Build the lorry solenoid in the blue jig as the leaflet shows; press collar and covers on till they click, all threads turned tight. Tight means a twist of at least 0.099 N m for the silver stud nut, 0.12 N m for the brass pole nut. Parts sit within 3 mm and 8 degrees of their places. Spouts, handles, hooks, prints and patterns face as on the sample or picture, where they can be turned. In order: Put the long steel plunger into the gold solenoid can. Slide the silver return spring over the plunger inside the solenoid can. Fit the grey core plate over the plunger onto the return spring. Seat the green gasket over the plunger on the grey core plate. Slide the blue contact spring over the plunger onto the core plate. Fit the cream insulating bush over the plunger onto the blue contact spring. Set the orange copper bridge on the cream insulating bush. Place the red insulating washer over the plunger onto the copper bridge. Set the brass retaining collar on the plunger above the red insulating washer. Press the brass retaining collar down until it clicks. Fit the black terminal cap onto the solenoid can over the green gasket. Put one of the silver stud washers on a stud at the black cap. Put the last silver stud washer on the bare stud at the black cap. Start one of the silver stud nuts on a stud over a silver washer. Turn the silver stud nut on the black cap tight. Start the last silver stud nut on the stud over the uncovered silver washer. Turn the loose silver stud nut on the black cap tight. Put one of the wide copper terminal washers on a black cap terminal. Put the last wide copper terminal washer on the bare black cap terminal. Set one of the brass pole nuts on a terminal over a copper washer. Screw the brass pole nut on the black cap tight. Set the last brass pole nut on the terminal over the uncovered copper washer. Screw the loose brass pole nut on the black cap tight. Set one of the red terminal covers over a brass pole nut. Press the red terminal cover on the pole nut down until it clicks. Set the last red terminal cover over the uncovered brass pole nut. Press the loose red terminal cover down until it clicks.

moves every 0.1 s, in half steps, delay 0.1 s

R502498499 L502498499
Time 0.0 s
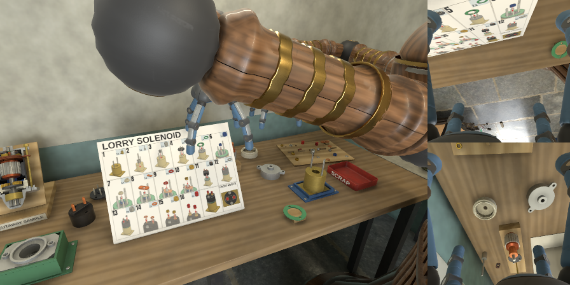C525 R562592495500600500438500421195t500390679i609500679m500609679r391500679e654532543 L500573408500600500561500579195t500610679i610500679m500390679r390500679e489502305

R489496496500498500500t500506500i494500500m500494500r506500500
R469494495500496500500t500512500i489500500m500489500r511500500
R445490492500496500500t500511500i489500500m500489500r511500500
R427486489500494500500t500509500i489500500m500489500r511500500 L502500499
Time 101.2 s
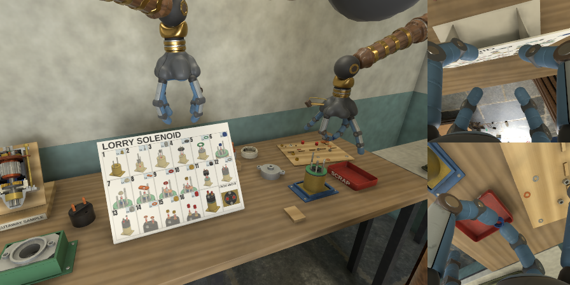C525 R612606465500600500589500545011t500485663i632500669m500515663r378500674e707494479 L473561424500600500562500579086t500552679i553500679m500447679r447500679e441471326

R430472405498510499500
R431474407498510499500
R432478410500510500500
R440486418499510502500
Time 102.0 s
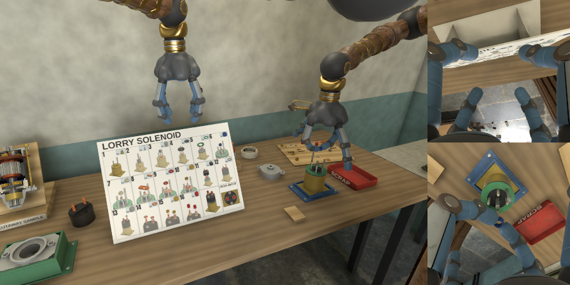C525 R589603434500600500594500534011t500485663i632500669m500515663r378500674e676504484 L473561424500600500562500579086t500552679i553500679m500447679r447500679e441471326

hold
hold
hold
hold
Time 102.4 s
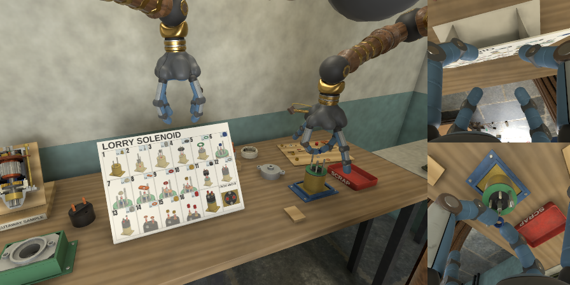C525 R589604434500600500594500534011t500485663i632500669m500515663r378500674e676505484 L473561424500600500562500579086t500552679i553500679m500447679r447500679e441471326

hold
hold
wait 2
R504512499
R504526501
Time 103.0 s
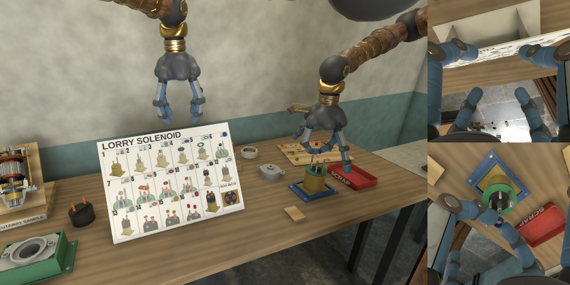C525 R589605434500600500594500535011t500485663i632500669m500515663r378500674e676506484 L473561424500600500562500579086t500552679i553500679m500447679r447500679e441471326

R502530501
R502524499
R503518497
R502510499
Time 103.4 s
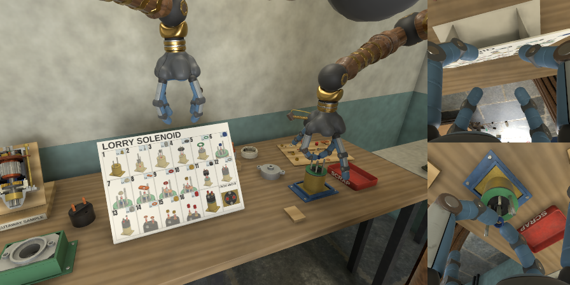C525 R589610434500600500594500535011t500485663i632500669m500515663r378500674e675509484 L473561424500600500562500579086t500552679i553500679m500447679r447500679e441471326

R502506499
R502504499
R502504501
R502504501t500504497m499496498
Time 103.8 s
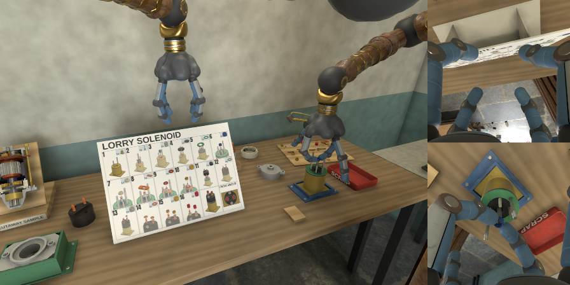C525 R589612434500600500594500535011t500485663i632500669m500515663r378500674e675510483 L473561424500600500562500579086t500552679i553500679m500447679r447500679e441471326

R502506499
R503510497
R502518499e502520494
R502524499e502522494
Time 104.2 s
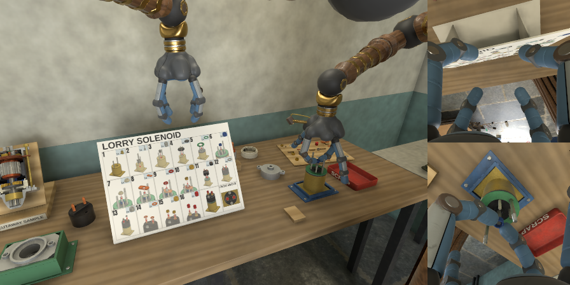C525 R589614435500600500594500534010t500485662i632500669m500516663r378500674e675512483 L473561424500600500562500579086t500552679i553500679m500447679r447500679e441471326

R502524499
R502518499500500500500
R502512499
R502506499
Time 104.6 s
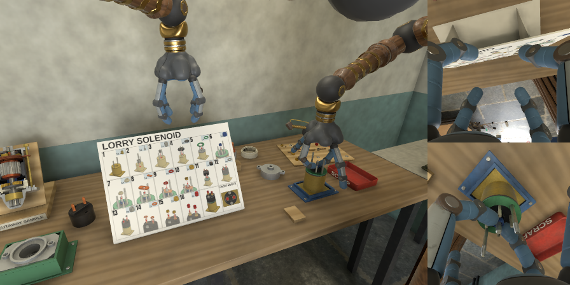C525 R589619435500600500594500534010t500486662i632500669m500516663r378500674e675515482 L473561424500600500562500579086t500552679i553500679m500447679r447500679e441471326

R502502499
Rt500503498m501495496
hold
hold
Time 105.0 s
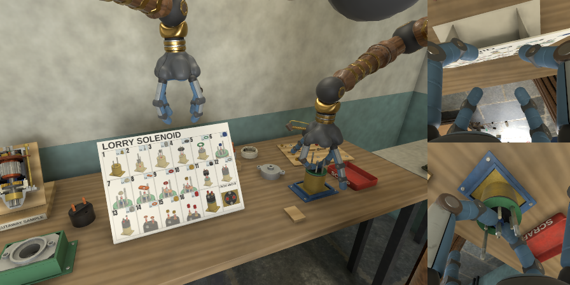C525 R589619435500600500594500534010t500486662i632500669m500516663r378500674e675515482 L473561424500600500562500579086t500552679i553500679m500447679r447500679e441471326

Rt500501499m500497499
Rt500501500m499500501
Rt500499500m499501500
Rt500498500m499502500
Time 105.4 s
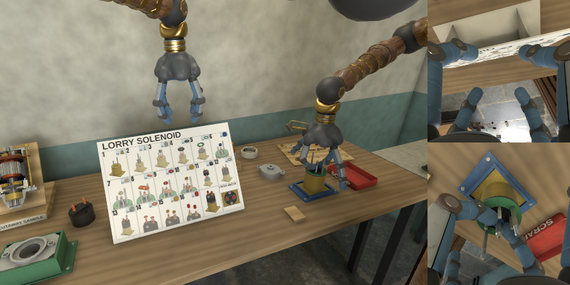C525 R589619435500600500594500534012t500485663i632500669m500517664r378500674e675515482 L473561424500600500562500579086t500552679i553500679m500447679r447500679e441471326

Rt500497499m500502499
Rt500497500m500503500
Rt500497500i503500498m500504500r494500497
Rt500497501i508500494m500503500r486500492
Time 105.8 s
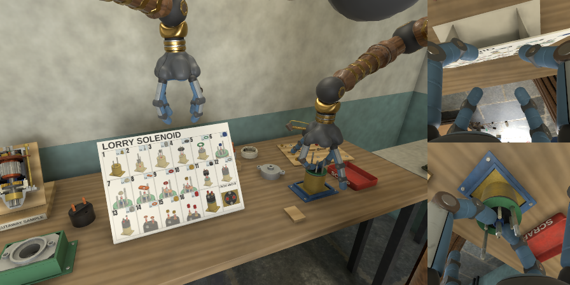C525 R589619435500600500594500534019t500481662i632500669m500520663r377500674e675515482 L473561424500600500562500579086t500552679i553500679m500447679r447500679e441471326

Ri511500491r482500488
Ri510500492r484500489
R502490499i505500496r489500491
R502476499i505500496r493500495
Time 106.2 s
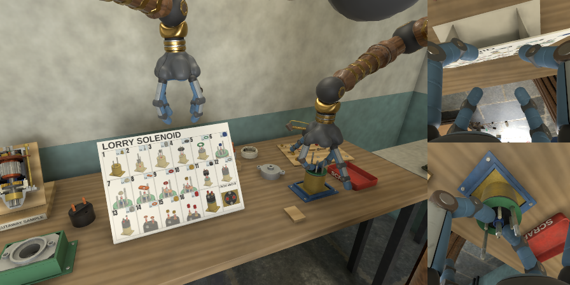C525 R589618435500600500594500534022t500479663i642500662m500521663r357500660e675514482 L473561424500600500562500579086t500552679i553500679m500447679r447500679e441471326

R502456499i504500496
R502436499r496500496
R502424513500498500500i504500497r498500498
R503426538500492500500i505500496
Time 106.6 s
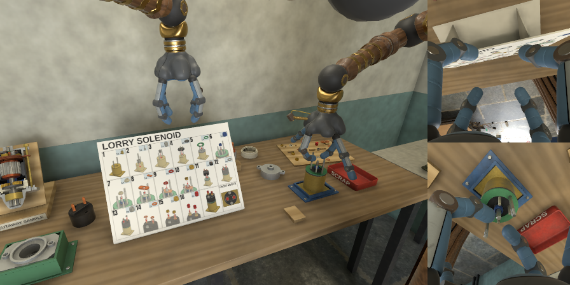C525 R589606436500600500594500535022t500479663i642500661m500521663r354500658e677506484 L473561424500600500562500579086t500552679i553500679m500447679r447500679e441471326

R505450568500482500500t500497500i504500496m500503500
R508488596500470500500i501500499
R508518610498464499500i501500499e530476498
R508532615500462500500e524494497
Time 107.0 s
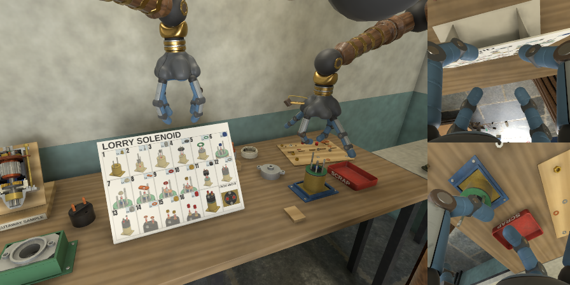C525 R590601455500600499585500553027t500477663i644500659m500524663r354500658e684496485 L473561424500600500562500579086t500552679i553500679m500447679r447500679e441471326

R507538612502462501500
R508540610502460501500i502500498
R508540609502460501500
R508540609502462501500
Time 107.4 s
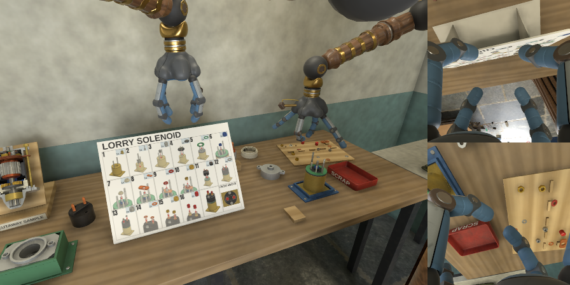C525 R591610479501600499565500576028t500477663i644500659m500524663r354500658e685496484 L473561424500600500562500579086t500552679i553500679m500447679r447500679e441471326

R508538610501462502500
R508540610501460502500
R509542607502460501500
R507542604502462501500
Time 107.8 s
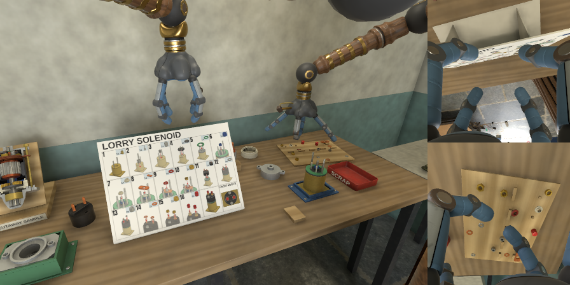C525 R592620504500600499540501592028t500477663i644500659m500524663r354500658e682500484 L473561424500600500562500579086t500552679i553500679m500447679r447500679e441471326

R506540593502466501500
R505540576502470501500
R503536553504478501500
R504530528
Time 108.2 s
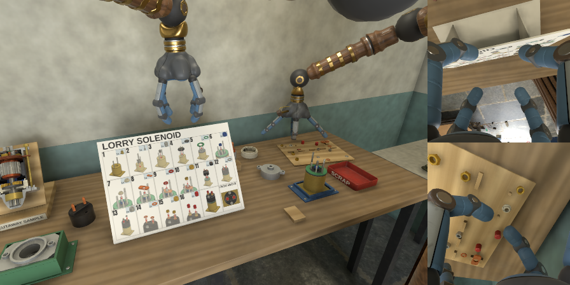C525 R593629521500600499519501598028t500477663i644500659m500524663r354500658e676507484 L473561424500600500562500579086t500552679i553500679m500447679r447500679e441471326

R501520511502498501500
R501508502
hold
R502498499
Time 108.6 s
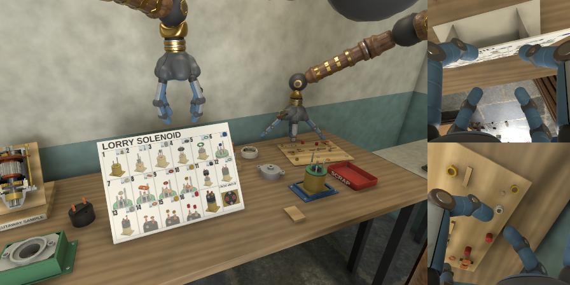C525 R593631523500600500518500598028t500477663i644500660m500524663r354500658e675509484 L473561424500600500562500579086t500552679i553500679m500447679r447500679e441471326

hold
R502506499
R502518499
R502528499
R504532501
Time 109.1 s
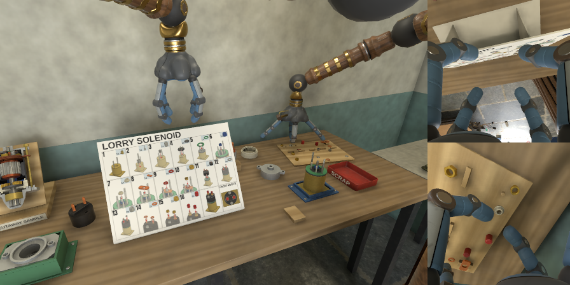C525 R593634523500600500518500598028t500477663i644500660m500524663r354500658e674511483 L473561424500600500562500579086t500552679i553500679m500447679r447500679e441471326

R502530499
R502522499
R502512499
R502508499
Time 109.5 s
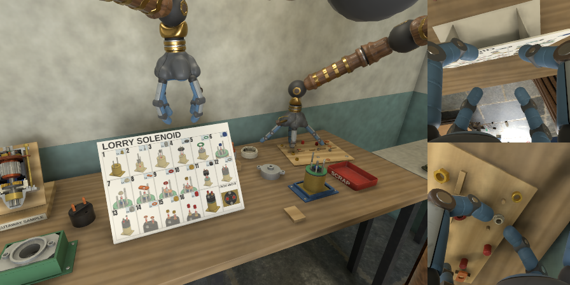C525 R593640524500600499518500598028t500477663i644500660m500524663r354500658e672514482 L473561424500600500562500579086t500552679i553500679m500447679r447500679e441471326

hold
hold
Rt500503500i502500498m500497500
Rt500505500m500495500
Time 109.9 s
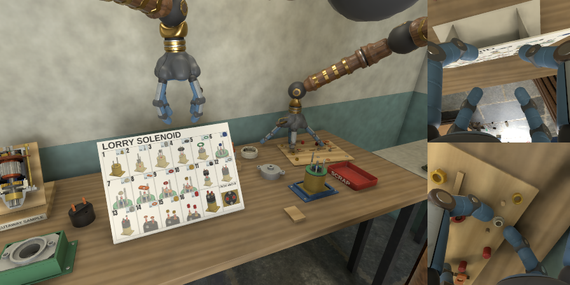C525 R593641523500600500518500598028t500477663i644500660m500524663r354500658e672515482 L473561424500600500562500579086t500552679i553500679m500447679r447500679e441471326

Rt500505500
Rt500505500m500495500
Rt500505500m500495500
Rt500505500m500495500
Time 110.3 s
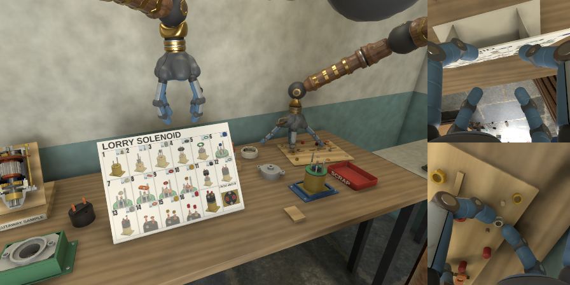C525 R593641523500600500518500598016t500483663i643500660m500518663r354500658e672515482 L473561424500600500562500579086t500552679i553500679m500447679r447500679e441471326

Rt500505500m500495500
Rt500503500m500498500
Rt500502498i502500498m500497497r501500501
Rt500503496i498500502m500494495r508500506
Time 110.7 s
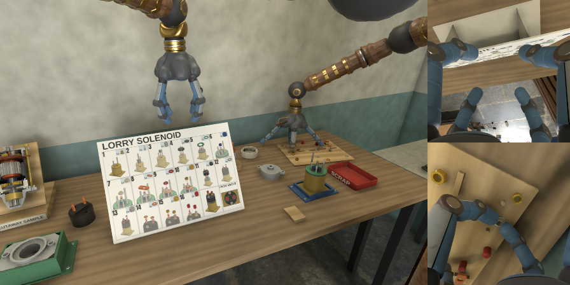C525 R593641523500600500518500598010t500486664i643500660m500516664r354500658e672515482 L473561423500600500562500579086t500552679i553500679m500447679r447500679e441471326

Ri495500504
R502494499t500504497i493500505m500493496r508500506
R502486499i493500505r508500506
R502478499i493500505r508500505
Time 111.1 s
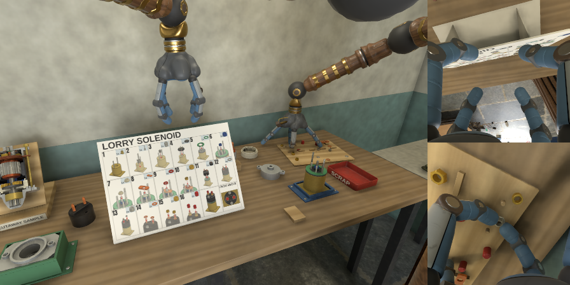C525 R593640523500600500518500598010t500486663i636500665m500516663r363500664e672514483 L473561424500600500562500579086t500552679i553500679m500447679r447500679e441471326

R502472499i492500505r508500505
R502466499i492500505r508500505
R502466499
R502478499i494500503r505500503
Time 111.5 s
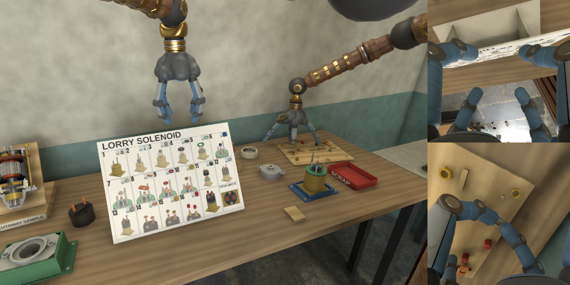C525 R593634523500600500518500598010t500486663i628500671m500515663r372500670e674510483 L473561424500600500562500579086t500552679i553500679m500447679r447500679e441471326

Rr506500503
Ri496500502
hold
R503496497
R502478492
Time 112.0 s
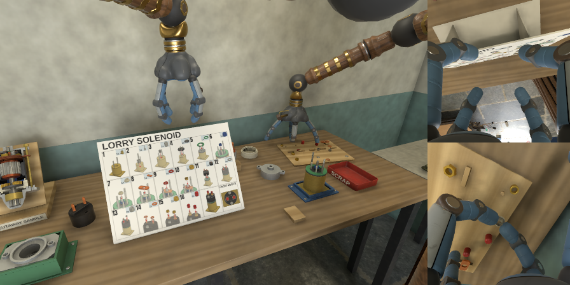C525 R593633523500600500518500598010t500486663i622500674m500515663r379500674e675509484 L473561424500600500562500579086t500552679i553500679m500447679r447500679e441471326

R503460484
R500446458500512500500e522472502
R498444429500526500500
R497446401500536500500
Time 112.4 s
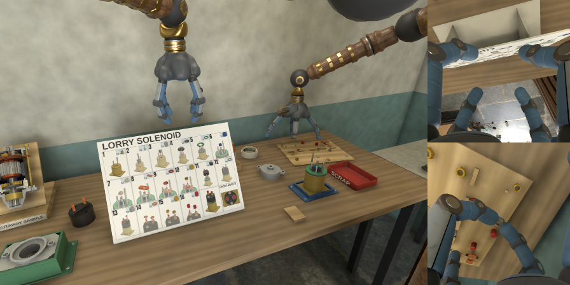C525 R593624517500600500524500597010t500486663i622500674m500515663r379500674e680502484 L473561424500600500562500579086t500552679i553500679m500447679r447500679e441471326

R498452385500542500500
R498456379498542499500
R496462376498542499500
R495466374498544499500
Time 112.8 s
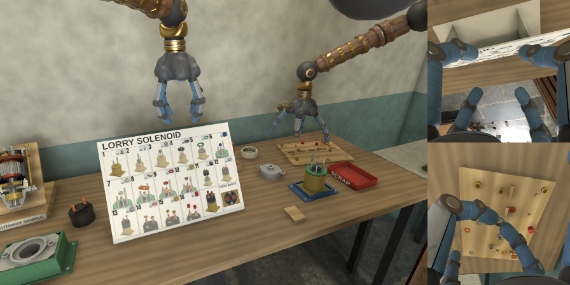C525 R592613492500600501552499585010t500486663i622500674m500515663r379500674e685495484 L473561423500600500562500579086t500552679i553500679m500447679r447500679e441471326

R497464374498544499500e500502500
R497464374498542499500e498514499
R497466374498542499500e487518501
R497468374498542499500e479518502
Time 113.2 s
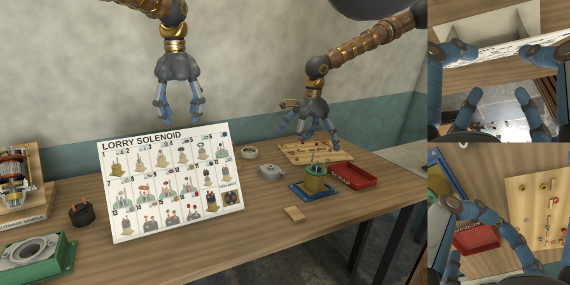C525 R591606465500600501577499564010t500486663i622500674m500515663r379500674e685496484 L473561424500600500562500579086t500552679i553500679m500447679r447500679e441471326

R496472376498542499500e470520504
R496480391498536499500e462526502
R497490410498528499500e466530501
R498508441498518499500e475530499
